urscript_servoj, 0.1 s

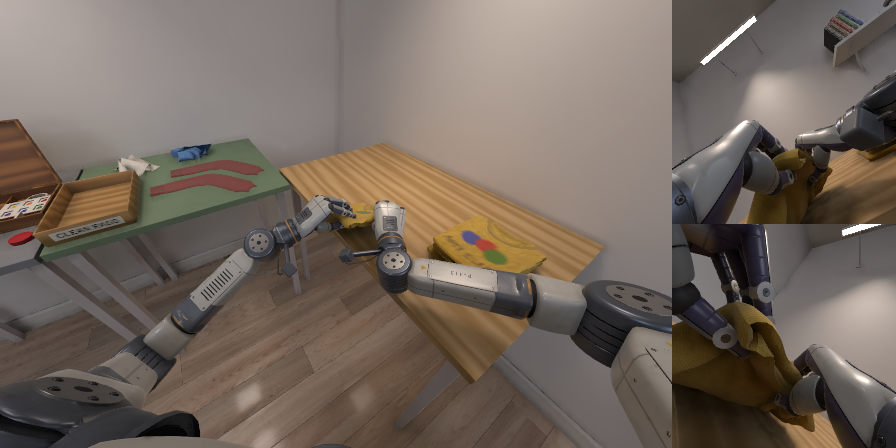R joints 76 18 -99 99 -23 -71 104, 655 63 60, 80 21 -56, 55 11 83, 5, tips 14 34 126, 20 55 126, 4 53 127, -13 48 122, -28 49 109. L joints 14 37 -16 113 108 -19 -59, 572 127 98, 63 -66 -40, -28 28 -92, 6, tips 14 -32 125, 20 -53 126, 4 -52 127, -13 -48 122, -28 -49 109. Torso joints 534. Base. Head 17 40. Camera 131 25 455, 73 23 -64, 30 -96 0
servoj([1.3189, 0.3177, -1.7279, 1.7227, -0.3948, -1.2334, 1.8192]) # right
rq_move(242) # right
set_thumb([0.014, 0.034, 0.126]) # right
set_index([0.020, 0.055, 0.126]) # right
set_middle([0.004, 0.053, 0.127]) # right
set_ring([-0.013, 0.048, 0.122]) # right
set_little([-0.028, 0.049, 0.109]) # right
servoj([0.2520, 0.6497, -0.2785, 1.9753, 1.8893, -0.3293, -1.0385]) # left
rq_move(240) # left
set_thumb([0.014, -0.032, 0.125]) # left
set_index([0.020, -0.053, 0.126]) # left
set_middle([0.004, -0.052, 0.127]) # left
set_ring([-0.013, -0.048, 0.122]) # left
set_little([-0.028, -0.049, 0.109]) # left
set_torso([0.534])
set_base([0.000, 0.000, 0.0000])
set_head([0.3006, 0.7010])

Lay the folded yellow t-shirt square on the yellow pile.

servoj([1.3225, 0.3190, -1.7218, 1.7319, -0.3856, -1.2461, 1.8087]) # right
rq_move(255) # right
set_thumb([0.017, 0.061, 0.116]) # right
set_index([0.020, 0.040, 0.121]) # right
set_middle([0.005, 0.046, 0.123]) # right
set_ring([-0.013, 0.046, 0.122]) # right
servoj([0.2524, 0.6557, -0.2820, 1.9810, 1.8849, -0.3228, -1.0295]) # left
rq_move(255) # left
set_thumb([0.017, -0.056, 0.117]) # left
set_index([0.020, -0.040, 0.121]) # left
set_middle([0.005, -0.043, 0.122]) # left
set_ring([-0.013, -0.046, 0.121]) # left
set_little([-0.027, -0.050, 0.109]) # left
set_base([0.000, 0.000, -0.0002])
set_head([0.2988, 0.7006])
